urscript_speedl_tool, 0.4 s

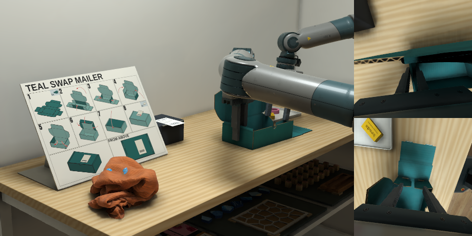R 361 481 1878, -14 98 -13, 67 0 -74, 68. L 212 520 1742, 0 100 1, 74 -1 67, 19. Base. Camera 554, 0 26 97, 100 -1 0

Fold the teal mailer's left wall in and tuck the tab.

speedl(in_tool([0.001, 0.000, 0.000, 0.00, 0.00, 0.00]), a=5) # right
rq_move(117) # right
speedl(in_tool([-0.002, -0.005, -0.015, 0.26, 0.01, 0.01]), a=5) # left
rq_move(237) # left
set_base([0.000, 0.000, 0.000])
